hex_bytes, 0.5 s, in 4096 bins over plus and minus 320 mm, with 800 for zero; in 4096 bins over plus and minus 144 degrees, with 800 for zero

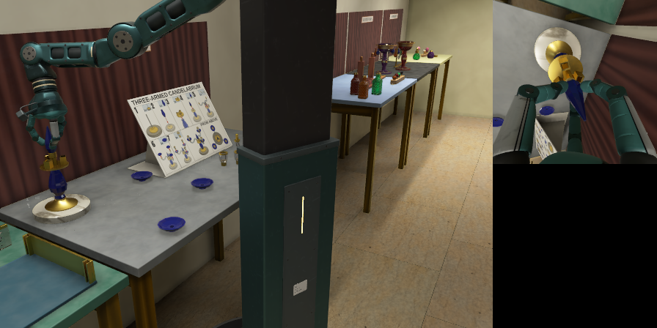R -577 360 1187, -21 96 21, -61 -29 74, 23, tips 0 -21 151, 16 9 152, -17 10 152. Base. Camera 587, -1 35 94, 100 2 0

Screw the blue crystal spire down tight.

8087F3828802760A38D6D800800800800800800800800800800800800
